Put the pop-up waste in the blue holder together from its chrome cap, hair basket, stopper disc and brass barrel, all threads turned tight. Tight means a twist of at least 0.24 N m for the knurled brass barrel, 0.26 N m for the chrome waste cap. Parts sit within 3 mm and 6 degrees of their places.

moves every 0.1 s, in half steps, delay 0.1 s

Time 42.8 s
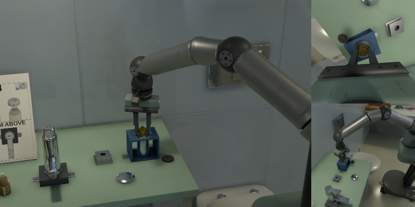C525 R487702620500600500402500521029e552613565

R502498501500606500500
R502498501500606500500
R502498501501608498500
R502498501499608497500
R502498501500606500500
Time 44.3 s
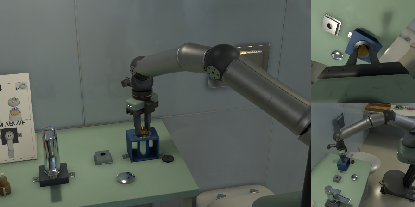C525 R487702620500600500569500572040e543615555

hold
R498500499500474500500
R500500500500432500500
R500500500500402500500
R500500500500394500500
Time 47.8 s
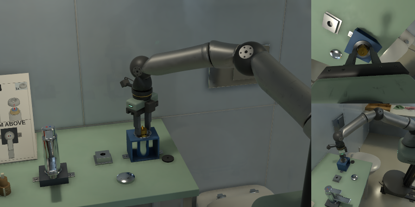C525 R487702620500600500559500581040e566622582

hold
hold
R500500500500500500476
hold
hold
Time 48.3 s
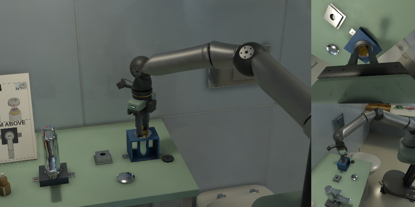C525 R487702620500600500550500587029e567623583

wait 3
R500500500500546500500
R500500500500592500500
R502500501500606500500
R502500501500606500500
R502500501501608498500
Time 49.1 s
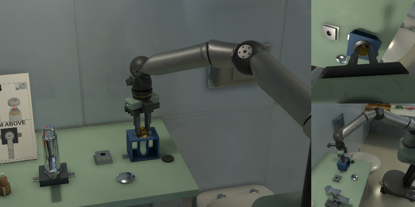C525 R487702620500600500587500549029e565621581

R502500501501608498500
R502500501501606498500
R502500501501606498500e490492489
R502500501501606498500
R502500501501608498500
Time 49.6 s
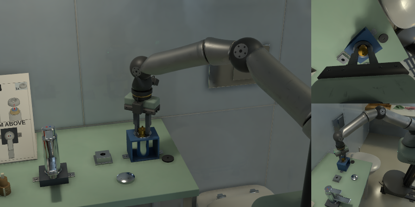C525 R487702620500600500587500451029e563617577

R503500502501608498500
R503500502499606497500
R503500502499606497500
R502500501499606497500
R503500499501606498500
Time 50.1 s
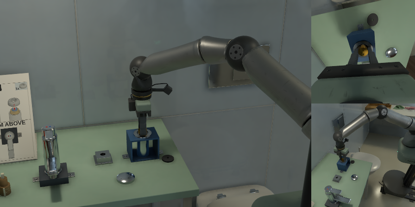C525 R487702620500600500505500400029e559615573

R503500499500608500500
R503500499500608500500
R503500499500606500500
R503500499498606499500
R503500499498606499500
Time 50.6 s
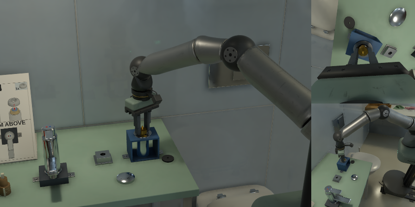C525 R487702620500600500418500443029e555613568

R503498499500606500500
R503498499501606498500
R503498499501606498500
R501498498498608499500
R501498498498608499500
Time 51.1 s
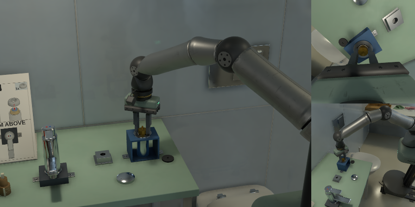C525 R487702620500600500408500540029e551612563

R500498500501606498500
R500498500501606498500
R500498500501606498500
R500498500500606500500
R500498500500606500500
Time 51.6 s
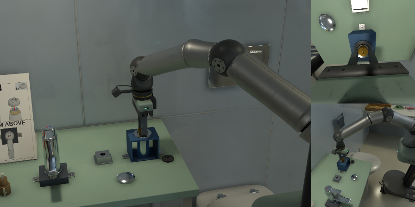C525 R487702620500600500486500599029e546613559

R500498500500606500500
R500498500500600500500
R502498501500562500500e497502498
R502498501500522500500
hold
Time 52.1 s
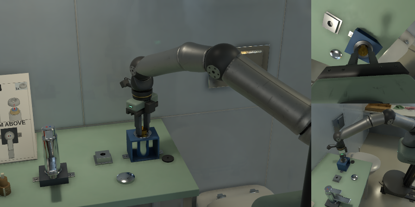C525 R487702620500600500566500575029e543614555

hold
R502498501500498500511
hold
hold
hold
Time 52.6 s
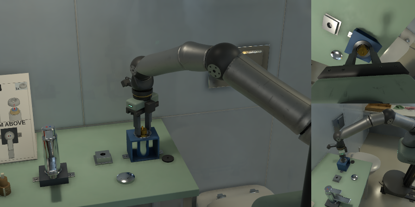C525 R487702620500600500568500574040e544614555

R498500499498492499500
R498500499498454499500
R500502500500416500500
R500500500500398500500
R500500500500394500500
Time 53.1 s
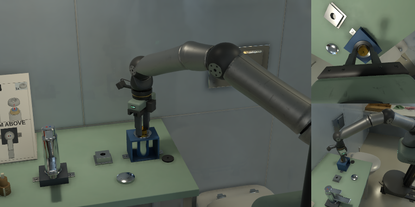C525 R487702620500600500539500592040e545614557

R500500500500392500500
R502500501499392502500
R500500500499394502500
R500500500500394500500
R500500500500394500500
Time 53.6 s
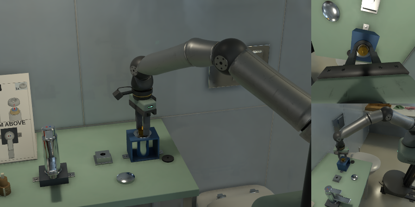C525 R487702620500600500443500582040e549613561

R500500500500394500500
R500500500500392500500
R500500500500394500500
R500500500498394499500
R500500500498394499500
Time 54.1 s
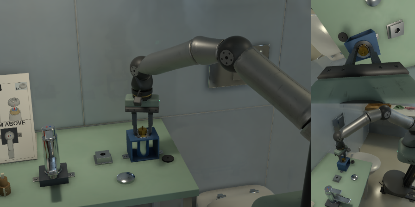C525 R487702620500600500400500494040e553613566

R500500500500392500500
R500500500500392500500
R500500500500394500500
R500502500500394500500
R500500500500394500500
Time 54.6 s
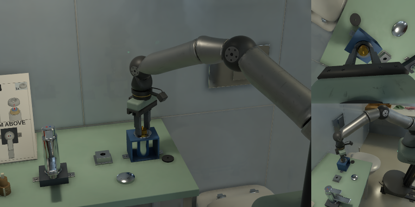C525 R487702620500600500453500412040e557614570

R500500500500394500500
R500500500500394500500
R501500498498394499500
R500500500498392499500
R500500500499392502500e518512520
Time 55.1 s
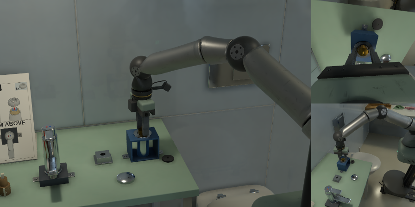C525 R487702620501600500550500413040e560616575

R500500500499394502500
R500500500500394500500
R498502499500394500500
R500500500500394500500
R502500501500394500500
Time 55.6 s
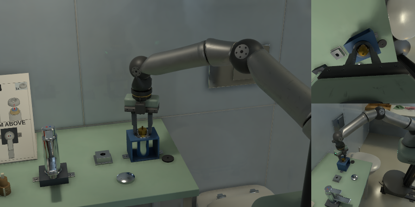C525 R487702620501600500600499497040e564619579

R500500500499392502500
R500500500499392502500
R500500500500402500500
R498500499500440500500
R500500500500478500500
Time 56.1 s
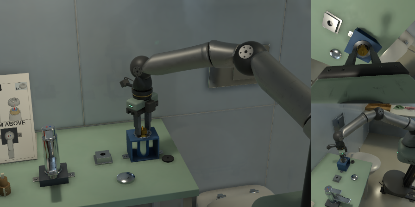C525 R487702620500600500557500582040e566622582

R500500500
R500500500500500500476
hold
hold
hold
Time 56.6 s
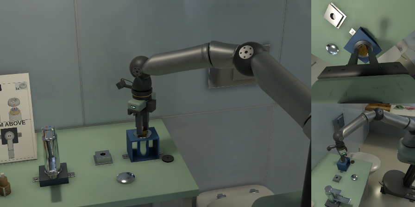C525 R487702620500600500548500587029e566622582

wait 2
R502500501500546500500
R502500501500590500500e496494495
R502500501500604500500
R502500501500604500500
R502500501500604500500
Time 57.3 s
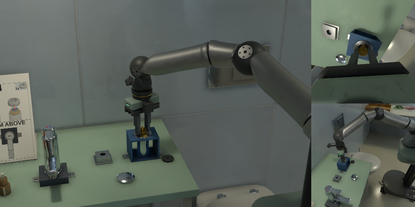C525 R487702620500600500586500551029e566621581

R502500501500606500500
R502500501501606498500
R502500501501606498500
R502500501501604498500
R502500501501604498500
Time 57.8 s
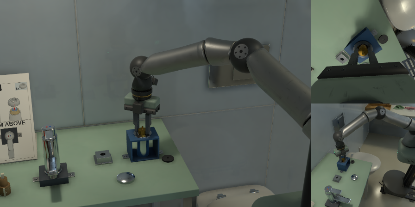C525 R487702620500600500590500456029e563618577

R502500501501606498500
R502500501501606498500
R503500502501604498500
R502500501501604498500
R502500501499604497500e490498489
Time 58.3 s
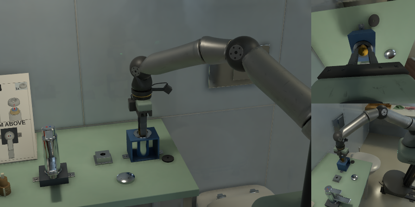C525 R487702620500600500511500401029e559615573

R503500499498604499500
R503500499500604500500
R503500499500604500500
R503500499500604500500
R503500499500604500500
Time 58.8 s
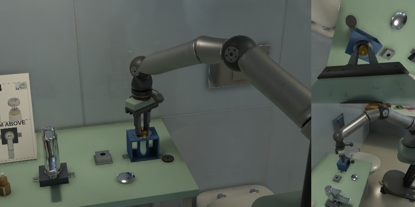C525 R487702620500600500423500436029e556613569

R503500499500606500500
R503500499498606499500
R503500499498604499500
R503500499501604498500
R501500498501604498500
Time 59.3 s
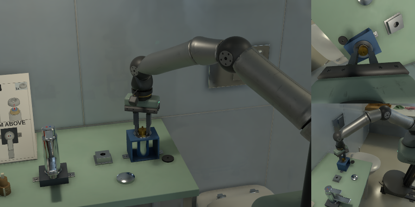C525 R487702620500600500405500530029e552613565

R501500498501604498500
R500500500499604497500
R500500500498598499500
R500498500500560500500
R500498500500520500500
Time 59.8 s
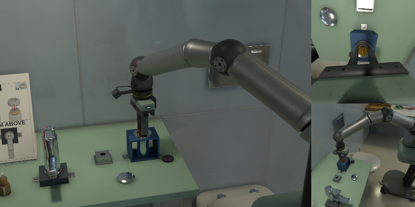C525 R487702620500600500471500596029e547613560

hold
hold
R500498500500500500512
hold
hold
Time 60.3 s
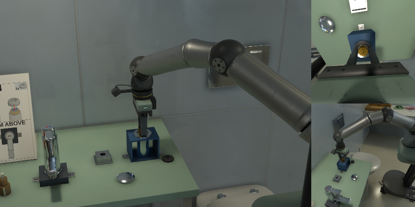C525 R487702620500600500480500598041e547613559

hold
R500502500500484500500
R500502500500454500500
R500500500500432500500
R500500500500426500500
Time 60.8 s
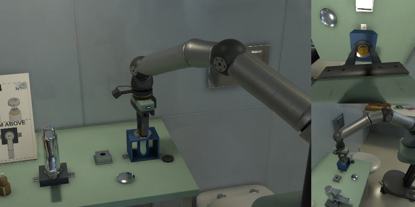C525 R487702620500600500458500591041e548613560

R500500500500444500500
R500500500500474500500
hold
hold
R500500500500500500475
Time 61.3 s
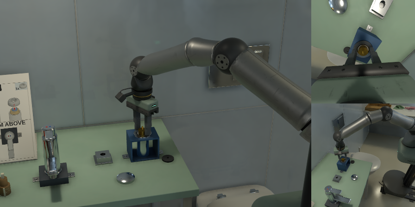C525 R487702620500600500431500572041e549613562

hold
hold
hold
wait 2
R500500500500524500500
R500500500500546500500
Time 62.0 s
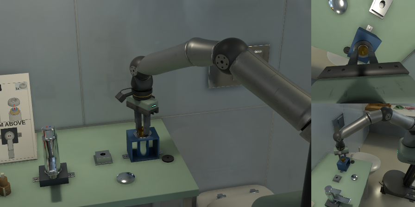C525 R487702620500600500432500574029e549613562

R500500500500554500500
R500500500500554500500
R500500500500552500500
R500500500500552500500
R500500500500554500500
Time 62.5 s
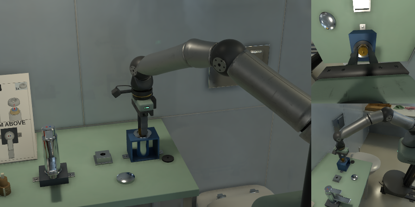C525 R487702620500600500476500597029e547613560

R500500500500554500500
R500500500500554500500
R500500500500554500500
R502500501500554500500
R502500501500552500500
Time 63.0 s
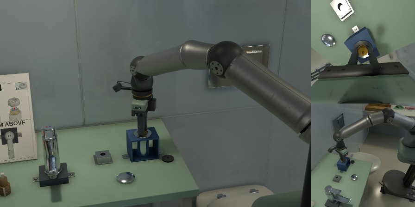C525 R487702620500600500526500597029e545613557

R500500500500534500500
hold
hold
R499500502500502500514
hold
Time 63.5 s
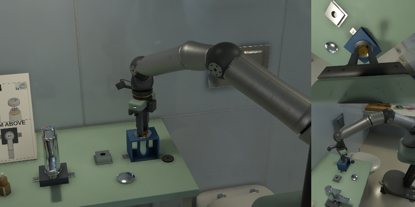C525 R487702620500600500544500590030e544614556

hold
hold
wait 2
R509486496501498498518
R521474492501494498500
R548482482500488500500
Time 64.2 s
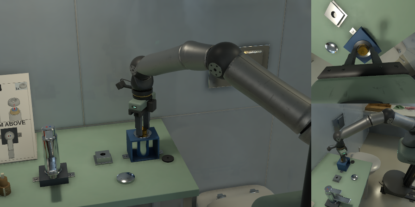C525 R488701620500600500544500590045e545613556

R572502475500484500500
R579520472500484500500e539442488
R569534473498484499500
R550548483498486499500
R528554488500490500500
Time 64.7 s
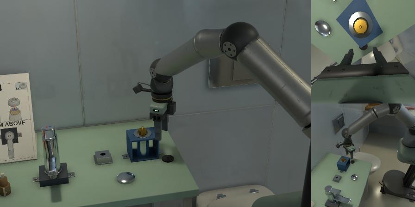C525 R505703614500600500531500595061e553599552

R513550494500492500500
R505538499
R502520501500498500500
hold
R498500499
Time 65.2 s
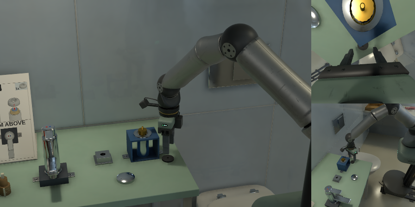C525 R509714612500600500525500597061e552601554

hold
hold
hold
R500516500
R500532500
R498540499
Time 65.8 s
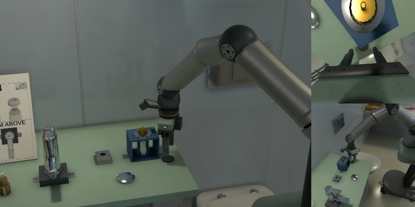C525 R509717612500600500525500597061e552602555

R498540499
R500532500500498500500
R500522500
R499510502500500500500
hold
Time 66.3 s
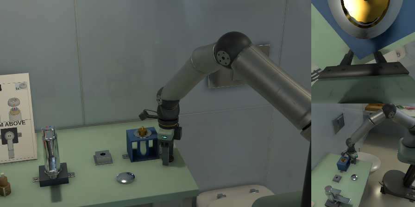C525 R508725612500600500524500597061e549607557

hold
hold
R500500500500500500460
R500500500500500500460
R500500500500500500460
R500500500500500500490
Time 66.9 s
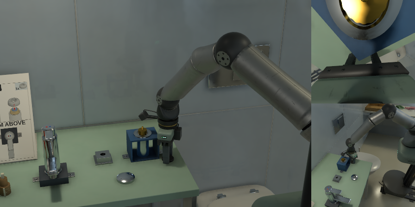C525 R508725612500600500524500597040e549607557

R500500500500500500490
R500500500500500500490
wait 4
R500474500500486500500
R500446500500468500500
R499418502500450500500
R495402501500438500500
R489396503500432500500
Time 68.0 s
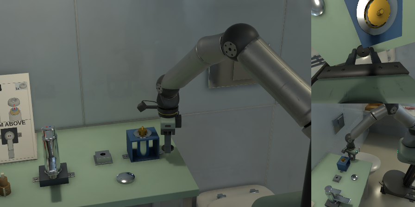C525 R508712612500600500496500600040e553601556

R485402505498428499500
R478416510498428499500
R470426512500428500500
R459444515500428500500
R450462517500428500500
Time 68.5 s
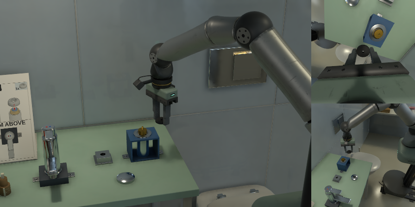C525 R502688614500600500434500575040e561593556

R448484521500428500500
R449500519500428500500
R456524516500428500500
R467544513499432502500
R482550508499448502500
